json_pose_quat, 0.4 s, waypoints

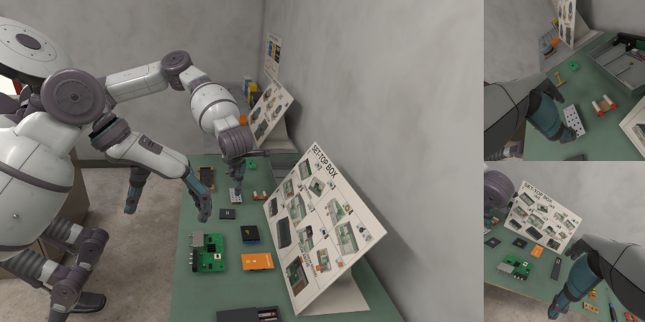R 642 -416 290, 0 0 -100, 100 0 0, 119, tips 21 -14 152, 30 130 154, 6 130 155. L 785 6 69, 1 1 -100, 11 -99 -1, 46, tips 22 -13 155, 22 -105 158, 8 -54 90. Camera 765 -861 655, 4 87 -49, 100 -1 5
{"right": {"position": [0.642, -0.416, 0.290], "rotation": [0.001, 0.708, 0.707, 0.000], "gripper": 0.119, "thumb": [0.021, -0.014, 0.152], "index": [0.030, 0.130, 0.154], "middle": [0.006, 0.130, 0.155]}, "left": {"position": [0.785, 0.006, 0.069], "rotation": [0.003, -0.998, -0.055, -0.004], "gripper": 0.046, "thumb": [0.022, -0.013, 0.155], "index": [0.022, -0.105, 0.158], "middle": [0.008, -0.054, 0.090]}}

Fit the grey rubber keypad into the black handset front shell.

{"left": {"position": [0.785, 0.005, 0.065], "rotation": [0.001, -0.999, -0.052, -0.003], "gripper": 0.052, "thumb": [0.021, -0.015, 0.153], "index": [0.022, -0.100, 0.155], "middle": [0.008, -0.054, 0.093]}}
